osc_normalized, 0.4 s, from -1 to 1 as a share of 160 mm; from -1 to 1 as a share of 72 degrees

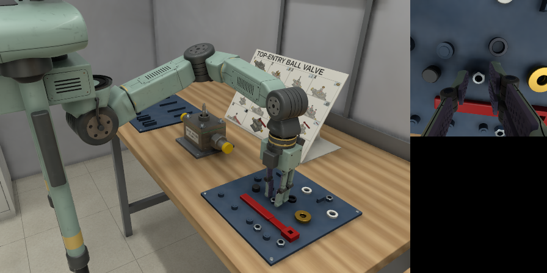R 571 -359 27, 0 0 -100, 16 -99 0, 28. Base. Camera 73 -834 534, 46 76 -46, 85 -52 0

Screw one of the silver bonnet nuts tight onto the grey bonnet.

[0.001, 0.000, -0.034, 0.000, 0.000, 0.000, 0.54, 0.000, 0.000, 0.000]
